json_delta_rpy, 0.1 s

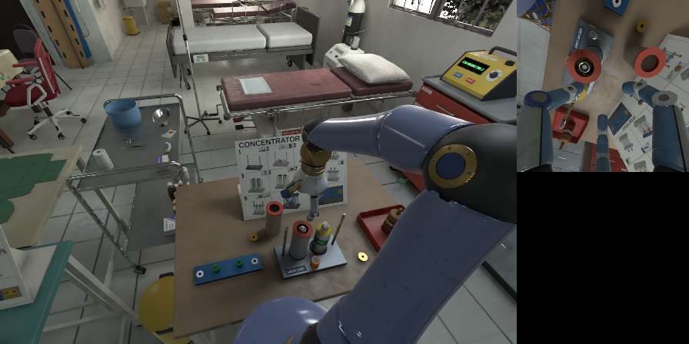R 420 -104 203, -1 -2 -100, 100 -9 -1, 64, tips 0 -40 146, 35 20 146, -35 20 147. Base. Camera 21 132 761, 71 -16 -69, -23 -97 0

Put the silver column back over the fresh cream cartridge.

{"arm": {"position": {"x": 13.0, "y": 15.3, "z": -4.2}, "rotation": {"roll": 0.1, "pitch": -0.1, "yaw": -0.3}, "grip": 0.48, "middle": {"middle_x": -0.6, "middle_y": 1.4, "middle_z": 0.0}}}
